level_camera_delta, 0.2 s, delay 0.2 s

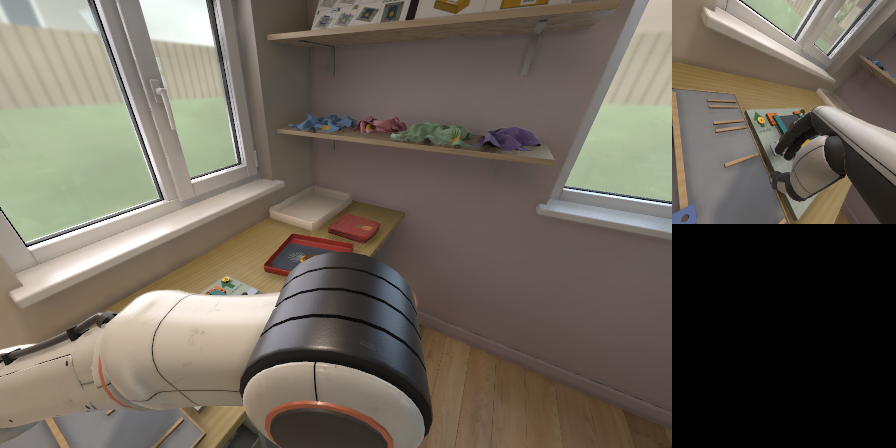R -419 548 320, -2 99 11, -13 -11 98, 32, tips 21 40 177, 34 93 178, 9 93 178, -14 57 94, -30 56 85. Base. Camera 1452, 0 49 87, 100 0 0

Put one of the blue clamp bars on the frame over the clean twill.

R458501427495465501500t499500500i500500500m500500500r500500500l500500499 B500500500
